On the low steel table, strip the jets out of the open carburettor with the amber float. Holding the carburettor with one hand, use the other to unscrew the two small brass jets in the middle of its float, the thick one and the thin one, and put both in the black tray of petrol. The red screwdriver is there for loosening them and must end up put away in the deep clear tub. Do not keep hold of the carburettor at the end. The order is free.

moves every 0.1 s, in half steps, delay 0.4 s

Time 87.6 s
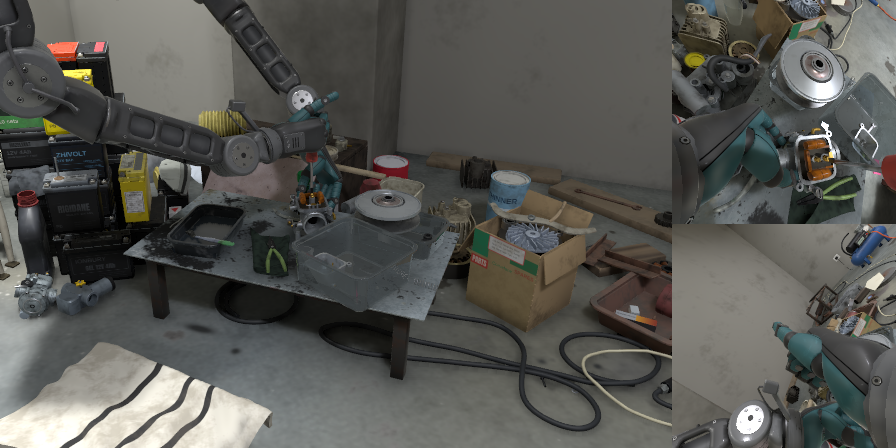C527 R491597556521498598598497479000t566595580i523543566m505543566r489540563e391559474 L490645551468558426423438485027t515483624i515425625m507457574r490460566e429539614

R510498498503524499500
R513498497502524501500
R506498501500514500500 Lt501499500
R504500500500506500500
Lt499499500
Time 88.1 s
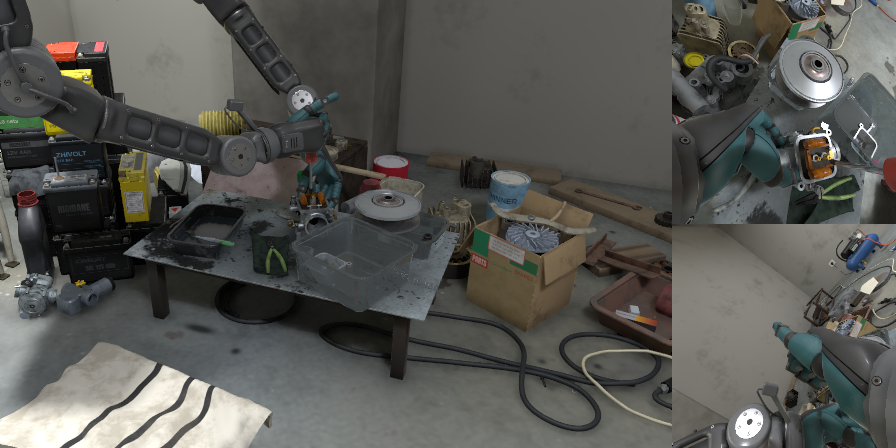C527 R492597555529496596596497471000t566595580i523543566m505543566r489540563e388558478 L490644550468558425423438485027t516483624i515425625m507457574r490460566e429539614

Lt498499500
Lt498500500
R500496500 L497502501t499495500i500505500m500500499r500500499
R500492500 L498502499500498500500t500491499i501510499m500500497r500500497
R504494497 L498502499t500499500i500499500m499500500r500500501
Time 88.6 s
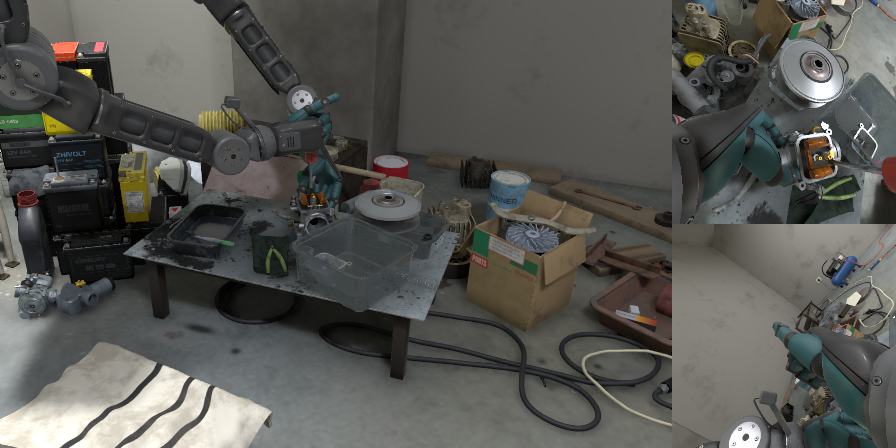C527 R494597555537496593593498462000t566595580i523543566m505543566r489540563e386557483 L490644550468558425423438485026t516482624i515425625m507457574r490460566e429539614

R509498495 L498502499500498500500t500501500i500496500r500500501
R509500495 Lt500503500m500500502
Re506502492 Lt500502500
Lt500501500
hold
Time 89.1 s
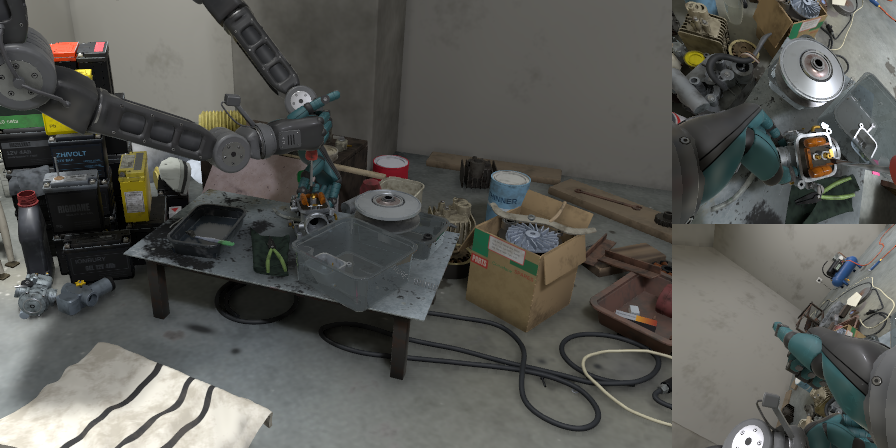C527 R494596554537496593593498463000t566595580i523543566m505543566r489540563e386557482 L490645550468558425423438484021t515479624i515429625m506457573r490460565e429539614

hold
R500502500
R502506501
hold
R500500500
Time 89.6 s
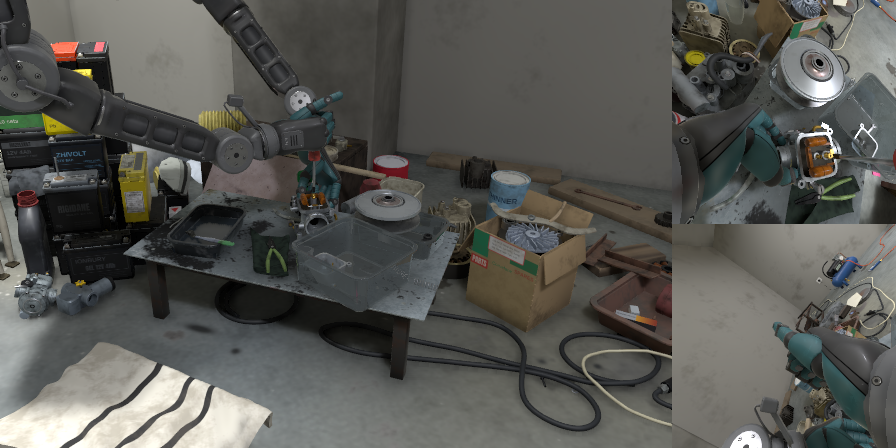C527 R495596554537496593593497463000t566595580i523543566m505543566r489540563e387558481 L490645550469558425423438484025t515481624i515426625m506457574r490460566e429539614

hold
hold
R500502500
hold
hold
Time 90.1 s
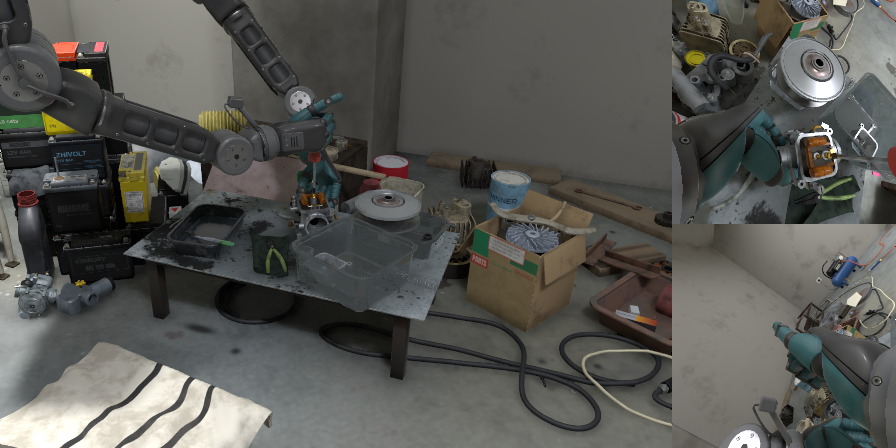C527 R495597554537496593593498463000t566595580i523543566m505543566r489540563e388558481 L490645550469558425423438484025t515481624i515426625m506457574r490460566e429539614

hold
R500502500
R500508500
R499512502
R496516500
R492518498r499501496
R490518497
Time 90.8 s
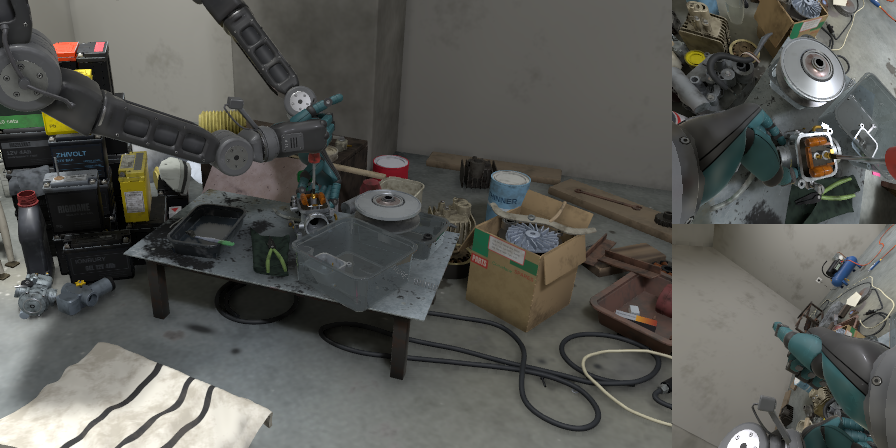C527 R496597554537495593593497462000t566595580i523543566m505543566r489540563e388558482 L490645550469558425423438484025t515481624i515426625m506457574r490460566e429539614

R491520496 Lt500499500
R492518494m500502495
R490518493
L498500499t501498500
R492520494 Lt501497500
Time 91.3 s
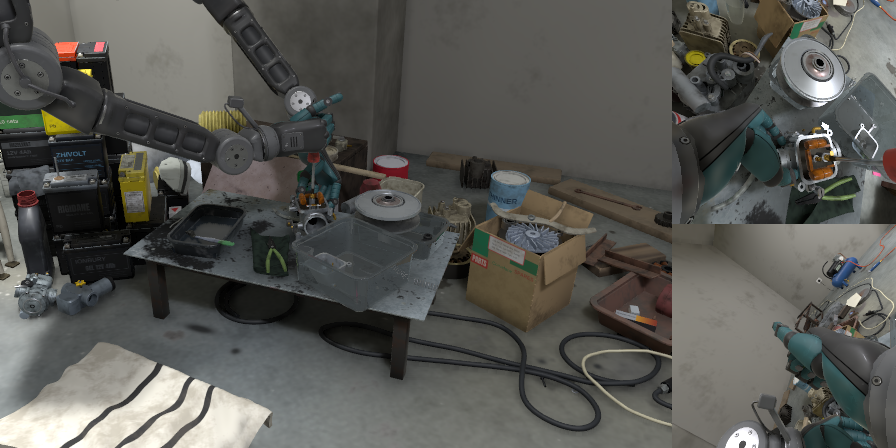C527 R495597555538497593593497462000t567594580i523543566m505543566r488539562e388557482 L490645550469558425423438484026t515482624i515426625m506457574r490460566e429539614

hold
Lt501497500
hold
hold
Lt501499500i500504500
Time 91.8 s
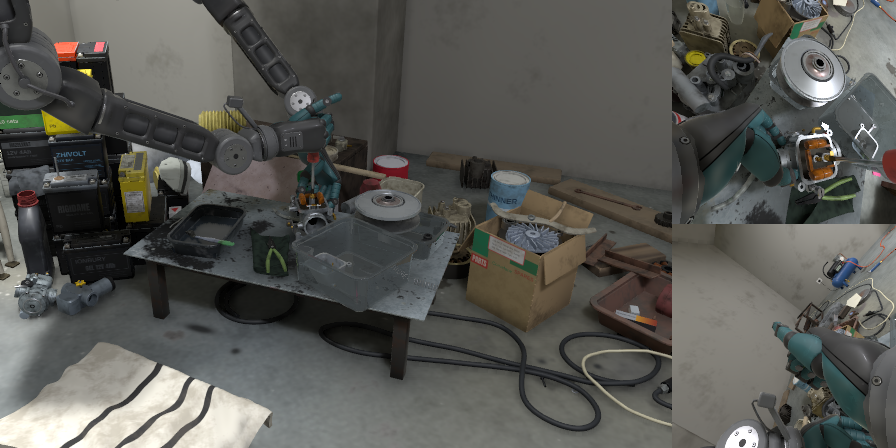C527 R495598555538498593593497462000t567594580i523543566m505543566r488539562e387557482 L490645550469558425423438484026t515482625i515426625m506457574r490460566e429539614

hold
Li499504500
Lt500499500i499504500
Li500504500
Li500505500
Li500505500
Li500505500
Li501505500
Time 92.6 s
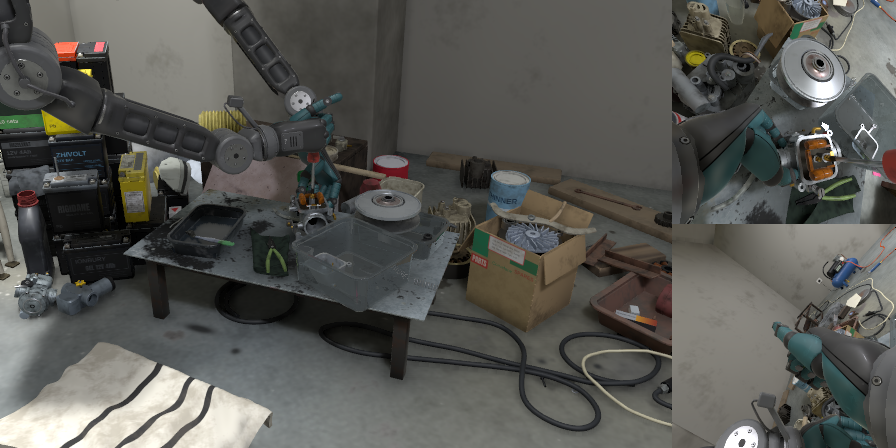C527 R495598555538498593593497462000t567594580i523543566m505543566r488539562e387557482 L490645550469558425423438484023t515482625i515431625m507457574r490460566e429539614

Lt501497500i500501500
Lt501490498i501507498m500500499r500500499
Lt502483497i502513496m500500497r500500497
Lt502478495i503518493
Lm500500497r500500497
Lt502479495i503518493m500500497r500500497
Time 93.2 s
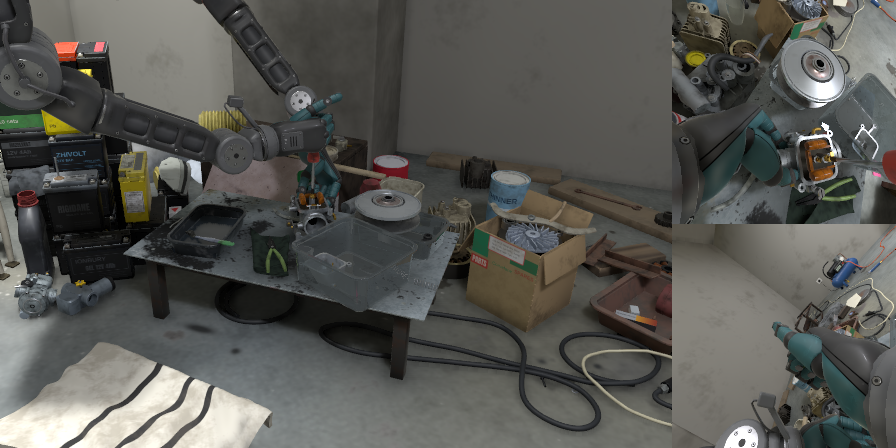C527 R495598555538498593593497462000t567594580i523543566m505543566r488539562e387557482 L490645550469558425423438484020t514482625i515436626m507457574r490460566e429539614

Lt502484497i502513496m500500497
Lt501490498i501508498m500500497r500500497
Lm500500497r500499497
Lm500500497
Lm500500497r500499498
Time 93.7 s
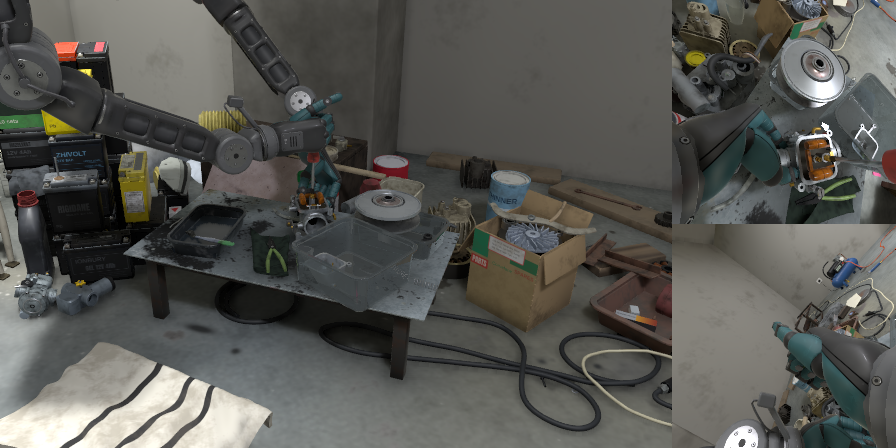C527 R495598555538498593593497462000t567594580i523543566m505543566r488539562e387557482 L490645550469558425423438484018t515480624i516437625m507456569r490460561e429539614

hold
L496502498m500499498r500499498
hold
hold
hold
R487520494504492500500
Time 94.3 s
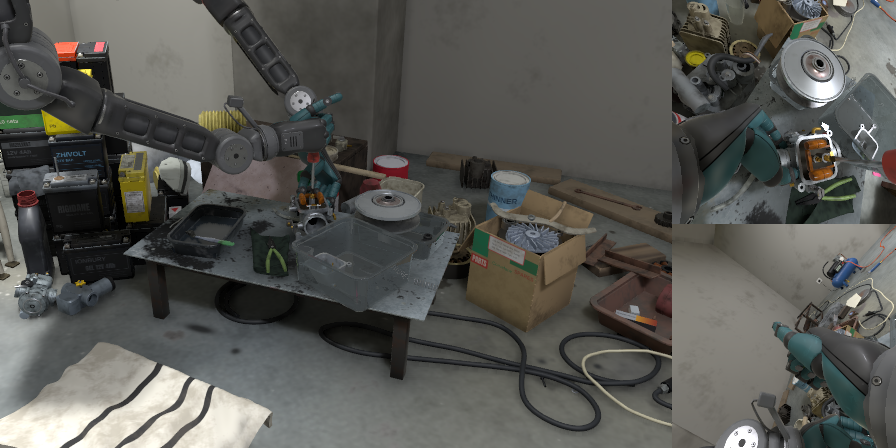C527 R495598555538498593593497462000t567594580i523543566m505543566r488539562e387557482 L490645550469558425423438484020t515481624i515437625m507455564r490458556e429539614

R485520495504486500500
R484520492506482501500
R484520492506482501500
R482518491506480501500 Lt501488499i501509498m500500499r500499500
R481520493506480501500
R484518492506482501500 Lt501487498i501510497
R484518492506482501500 Lt502484497i502512496
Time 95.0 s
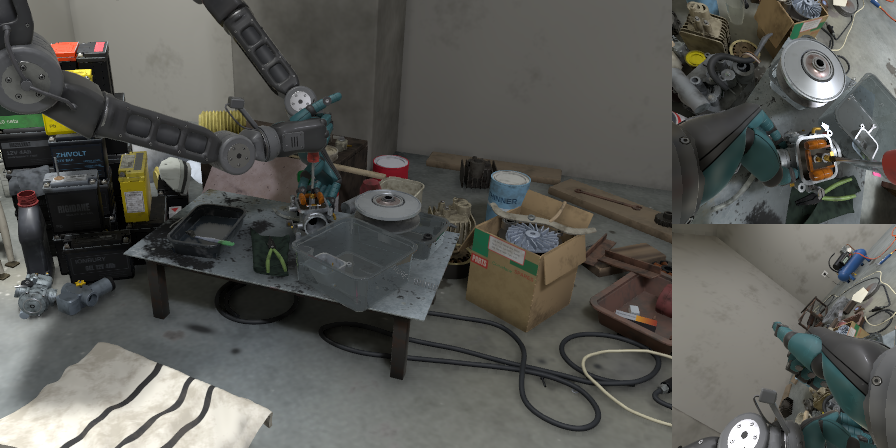C527 R494598555529498596596497471000t567594580i523543566m505543566r488539562e390558476 L490645550469558425423438484020t515481624i515437625m507455564r490458556e428539614

R481520493506480501500 Lt502482497i502513496
R484520492505480503500
R484520492505482503500 Lt502481496i503515495
R484520492505482503500r500501496 Lt502479495i503517494
R484518492505486503500 Lt502478495
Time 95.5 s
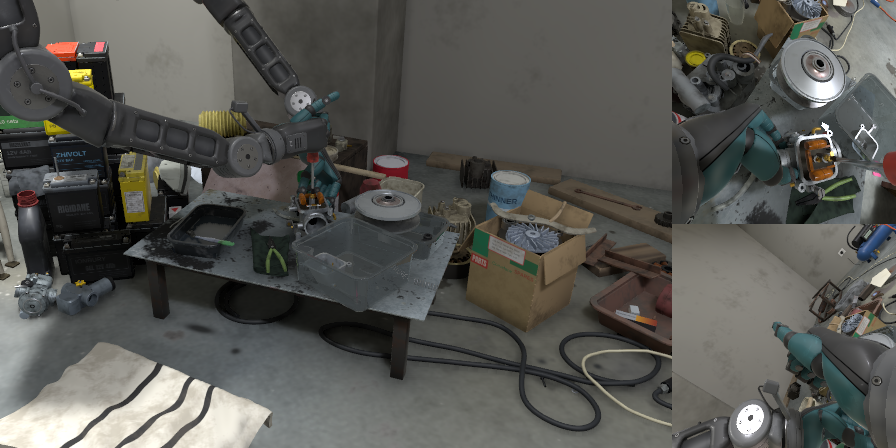C527 R491598556513498599599496487000t567594580i523543566m505543566r488539562e396558468 L490645550469558425423438484019t515481625i515437625m507455563r490457556e428539614

L497500496
hold
hold
Lt501482496i502514495
R490518493506492505500 Li502514496
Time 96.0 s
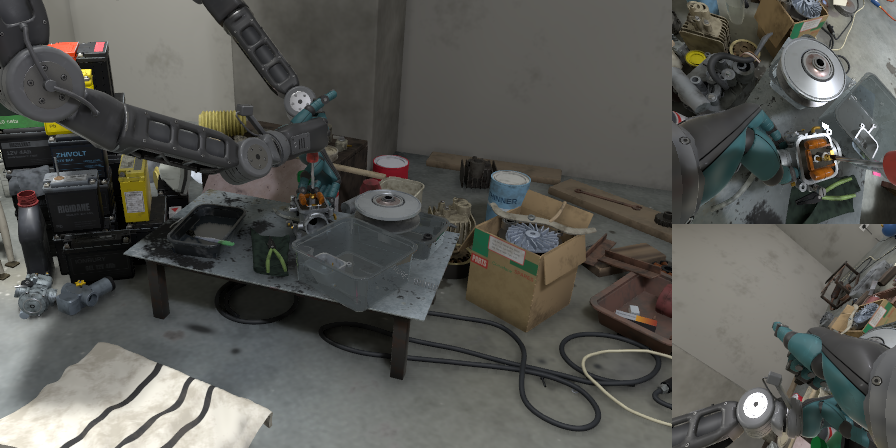C527 R488598555500499600600496499000t567594580i523543566m505543566r488539563e400558463 L490645550469558425423438484019t515481625i516438625m507455563r490457556e428539614

R488520492506486505500 Lt501480496i503515495
R487522491504484504500 Lt500486497i502510497
R482522491504482504500 Lt500484497i502512497
R483520489506482505500 Lt500482496i501514496
R483520489506482505500i500501495 Lt500479496i502515495
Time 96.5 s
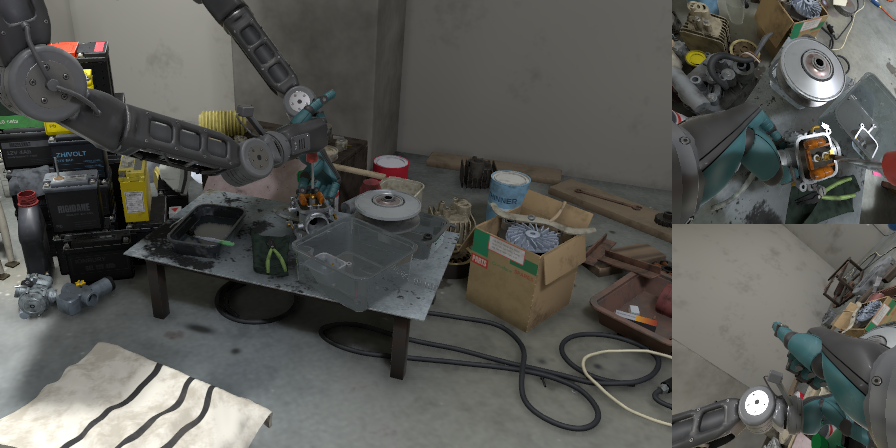C527 R488598555496498600600496504000t567594580i523543566m505543566r488539563e402557462 L490645550469558425423438484019t515481625i516438625m507455563r490457556e429539614

R487520491506488505500 Lt501477495i503517494
hold
hold
Lt500478494
R491520491506496505500
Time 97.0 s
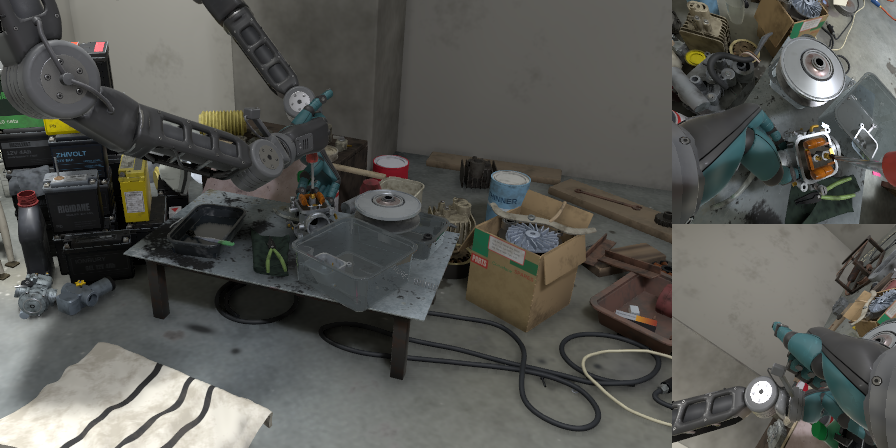C527 R485598555484499599599495516000t567594580i523543566m505543566r488539563e407556459 L489645550469558425423438483019t516481625i515439625m507455563r490457556e429539614

R490520493505492507500
R488520492505488507500
R487520491505484507500
R485520486508484506500 Lt498478495
R487520487507484508500
R485522490505486507500
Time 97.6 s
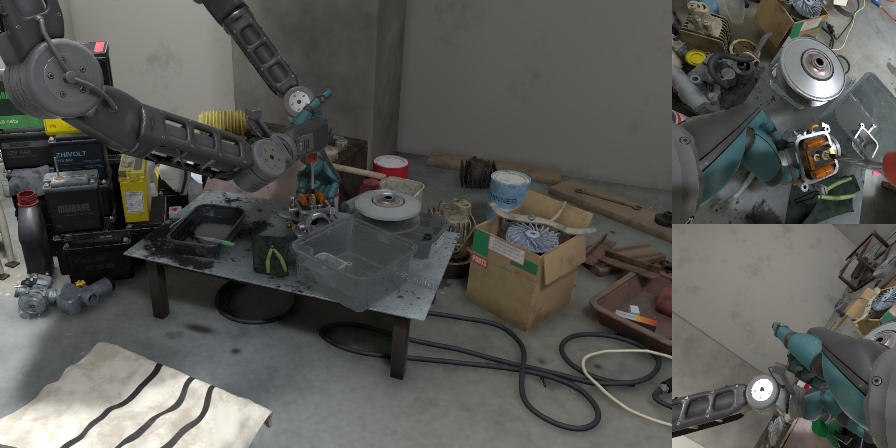C527 R485598555480499598598495520000t567594580i522543566m505543566r488539563e409555458 L489645550469558425423438483019t517481624i516439625m507455563r490457556e429539614

R487522491505490507500
hold
hold
hold
R496518496507508508500
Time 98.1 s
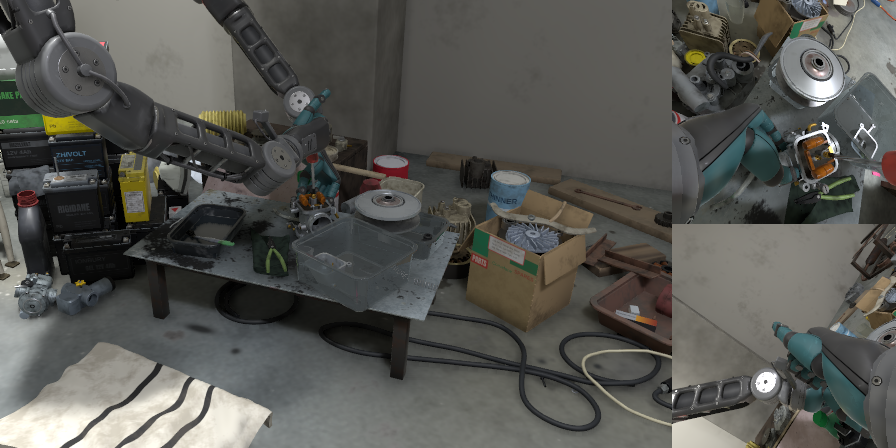C527 R483598554471499596595495529000t567594580i522543567m505544566r488539563e413554457 L490645550469558425423438484018t517481624i516440625m507455563r490457556e429539614

R501516498507520508500
R503514499507526508500
R504514500505528507500
R507514499506530505500
R510514498506532505500 Lt497478495i502514495
R510516498504532504500
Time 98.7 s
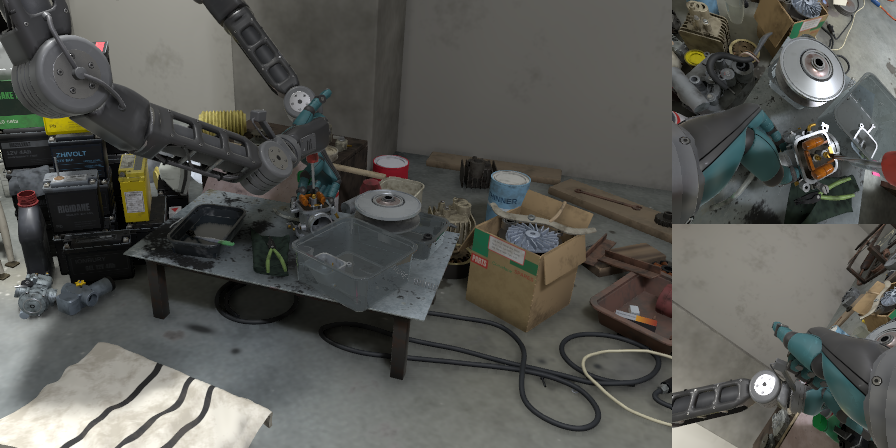C527 R485598554480499598598495520000t567594580i522543566m505544566r488539563e407556459 L490645550469558425423438484018t517481624i516440625m507455563r490457556e429539614

R510516498504530504500
R504518496504520504500
hold
hold
hold
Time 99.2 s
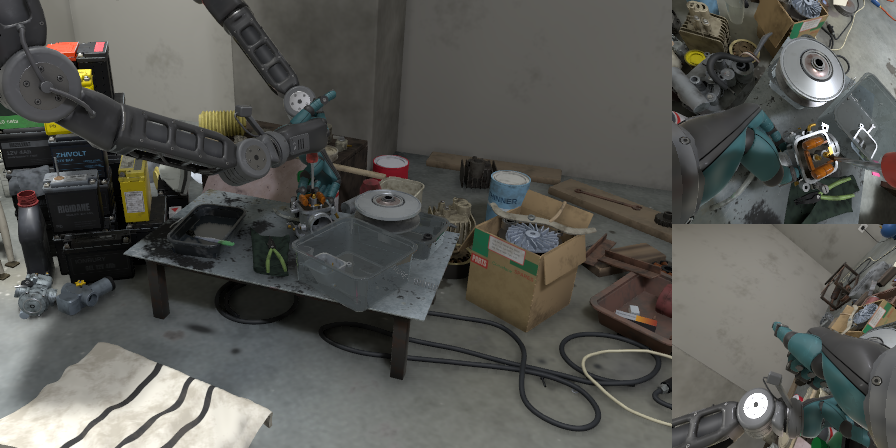C527 R489598555508498600600495492000t567594580i522543566m505543566r488539562e395558468 L490645550469558425423438484018t516481624i516440625m507455563r490457556e429539614

L498500499
hold
hold
hold
L498500499500500500500
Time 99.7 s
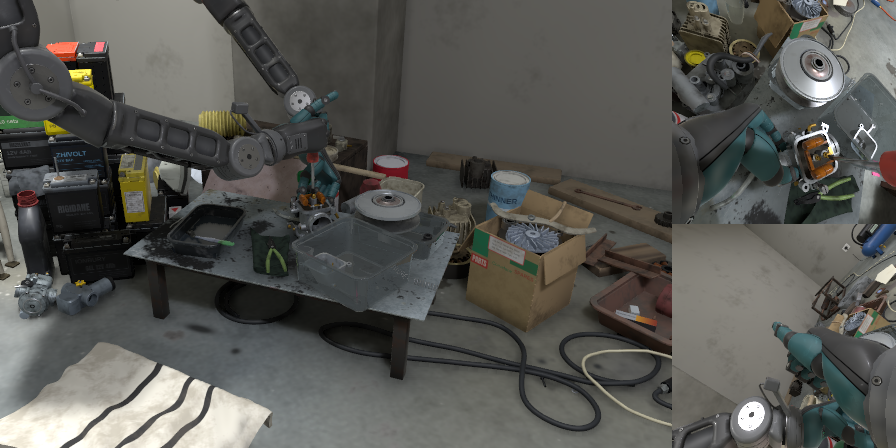C527 R491598556513498599599496486000t567594580i522542566m505543566r488539562e394559470 L490645550469558425423438484018t516481624i516440625m507455563r490457556e429539614

Lt497478495
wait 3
Lt498489498i501508497
R494516495 Lt501500500i500501500
Lt500502500i500498500
Lt500504500i500496500
Lt500509499i500484500m500500502r500501502
Lt499508499m500503504r500501505
Lt499502500m500501509r500501505
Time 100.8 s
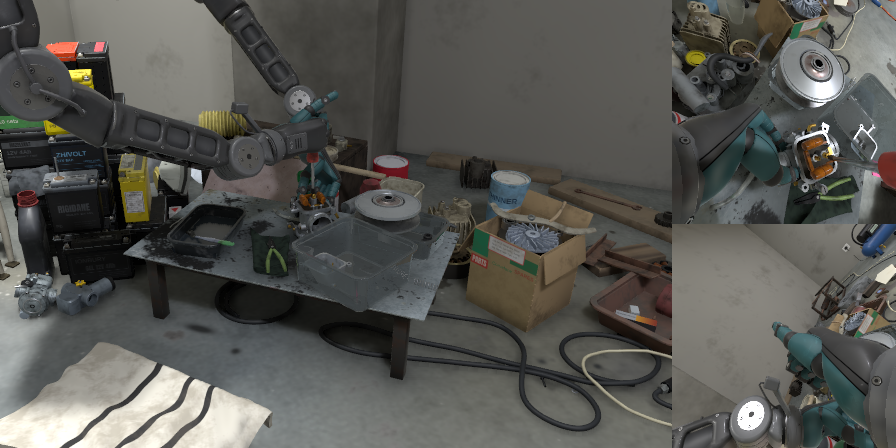C527 R491598556514498599599496486000t567594580i522542566m505543566r488539562e394559470 L490644550469558425424438483020t516482625i515439625m507455563r490457556e429539615

Lt499496500m500501507r500501505
Lt500494500m499499506r500501505
Lt500496500m499499503r500501504
Lr500501503
Lm500500501
